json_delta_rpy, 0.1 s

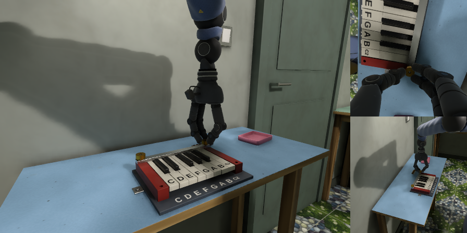R 332 -727 868, 0 0 -100, 28 -96 0, 12, tips 0 -18 176, 15 16 177, -15 16 178. Base. Camera 608 -241 1047, -33 -92 -20, -94 34 -1

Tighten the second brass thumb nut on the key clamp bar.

{"arm": {"rotation": {"roll": 0.0, "pitch": -0.1, "yaw": -10.3}, "grip": 0.00, "thumb": {"thumb_x": 0.0, "thumb_y": 1.8, "thumb_z": -1.4}, "index": {"index_x": 0.0, "index_y": -1.7, "index_z": -1.4}, "middle": {"middle_x": 0.0, "middle_y": -0.4, "middle_z": -1.3}}}
